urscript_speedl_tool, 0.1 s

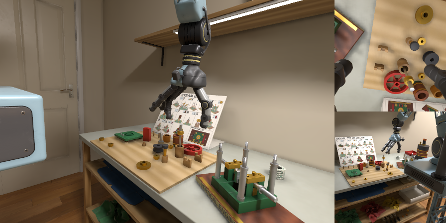R 66 101 562, -5 100 3, -81 -6 59, 116, tips 0 -73 176, 30 125 157, 0 66 178, -30 125 157. Camera 1096, 1 15 99, 100 -5 0

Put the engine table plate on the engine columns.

speedl(in_tool([-0.045, 0.278, 0.045, 0.08, 0.06, 0.18]), a=5)
rq_move(87)
set_thumb([0.000, 0.021, -0.001])
set_index([0.000, 0.000, 0.000])
set_middle([0.000, -0.035, -0.001])
set_ring([0.000, 0.000, 0.000])
